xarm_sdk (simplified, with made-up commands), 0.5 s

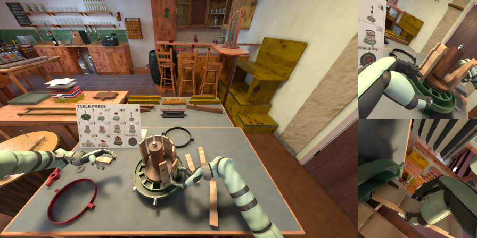R 377 17 140, 50 84 -20, -86 50 -7, 25, tips 11 18 104, 19 55 105, 6 56 105. L 427 321 142, -48 -85 -22, -87 49 1, 42, tips 13 -12 104, 20 -66 105, 5 -67 106. Base. Head 0 32. Camera 122 1 631, 79 0 -62, 0 -100 0
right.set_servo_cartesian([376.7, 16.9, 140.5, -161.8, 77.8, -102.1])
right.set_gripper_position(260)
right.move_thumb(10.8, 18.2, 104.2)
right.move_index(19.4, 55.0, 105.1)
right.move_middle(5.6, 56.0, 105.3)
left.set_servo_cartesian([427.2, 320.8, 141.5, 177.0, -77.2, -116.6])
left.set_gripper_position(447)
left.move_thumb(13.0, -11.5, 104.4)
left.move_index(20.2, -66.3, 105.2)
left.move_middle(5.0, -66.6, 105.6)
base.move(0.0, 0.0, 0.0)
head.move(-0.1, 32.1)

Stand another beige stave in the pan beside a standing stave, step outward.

right.set_servo_cartesian([393.5, 24.4, 132.0, -183.1, 69.2, -122.1])
right.set_gripper_position(103)
right.move_thumb(14.1, 39.7, 98.2)
right.move_index(18.8, 44.1, 102.1)
right.move_middle(5.0, 47.6, 102.1)
left.set_servo_cartesian([427.4, 321.2, 141.5, 176.8, -77.2, -116.4])
left.set_gripper_position(450)
left.move_thumb(13.1, -11.6, 104.4)
left.move_index(20.2, -66.6, 105.2)
left.move_middle(4.9, -66.6, 105.6)
head.move(-0.3, 32.1)
